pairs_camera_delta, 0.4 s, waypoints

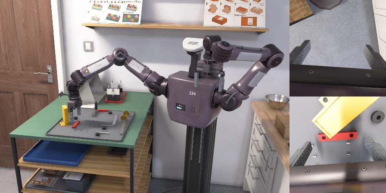R -437 129 1807, -1 94 33, 15 -32 93, 110. L 301 -47 1363, -1 94 33, 82 20 -54, 110. Base. Camera 779, 2 -95 -33

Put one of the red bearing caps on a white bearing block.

R: position x=+0 y=+37 z=+12 grip=+1 | L: position x=+0 y=+0 z=+0 | base forward=+0 left=+0 turn_left=+0.0
